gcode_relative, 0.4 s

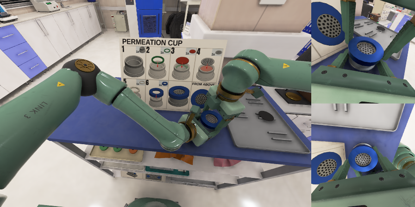R 433 -198 955, 0 0 -100, -96 -28 0, 80. L 431 -194 915, 50 -78 -37, -84 -54 1, 78. Base. Camera 172 5 1308, 67 5 -74, 7 -100 0

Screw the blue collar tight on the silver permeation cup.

T1 G91 G1 X0.3 Y0.0 Z-0.2 A-0.3 B-0.1 C-46.8 S70.5
T2 G91 G1 X0.0 Y0.0 Z0.0 A0.0 B0.0 C0.0 S69.0
